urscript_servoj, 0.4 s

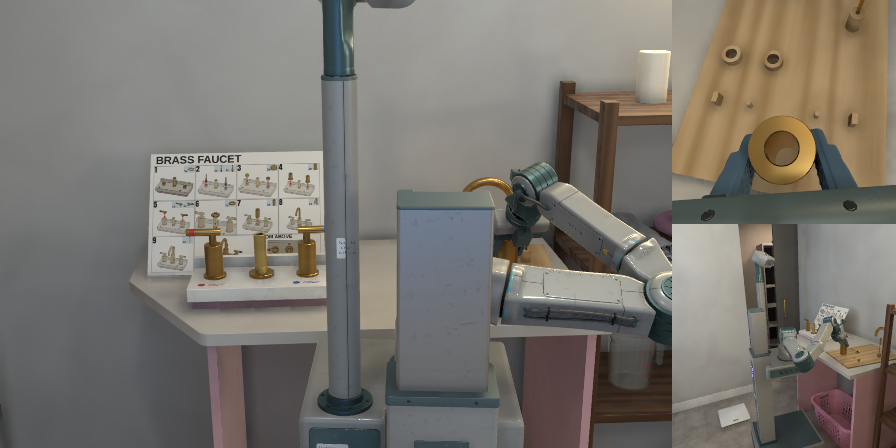R joints 101 97 117 142 90 -78 28, 411 -156 121, 59 14 -79, 23 -97 -1, 45. Torso joints 497. Base. Camera -1300 51 706, 95 8 -29, 8 -100 -2
servoj([1.7713, 1.6920, 2.0385, 2.4827, 1.5700, -1.3645, 0.4858])
rq_move(151)
set_torso([0.497])
set_base([0.000, 0.000, 0.0000])

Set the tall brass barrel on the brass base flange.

servoj([1.5659, 1.5188, 2.1884, 2.5083, 1.6953, -1.3639, 0.6889])
rq_move(174)
set_torso([0.498])
set_base([0.000, 0.000, 0.0004])
